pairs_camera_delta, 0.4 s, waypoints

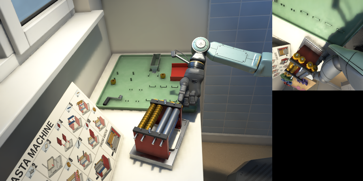R 170 49 932, -40 58 -71, 11 80 59, 15, tips 19 32 148, 21 80 150, 8 53 77, -13 50 69. Base. Camera 720, -11 -80 -59

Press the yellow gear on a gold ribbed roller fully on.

position x=+12 y=-16 z=+20 rotation rx=+0.1 ry=+0.4 rz=+0.3 grip=+1 thumb thumb_x=+0 thumb_y=+0 thumb_z=+0 index index_x=-1 index_y=+1 index_z=+0 middle middle_x=+0 middle_y=-3 middle_z=+10 ring ring_x=+0 ring_y=-2 ring_z=+10 | base forward=-1 left=+0 turn_left=+0.0
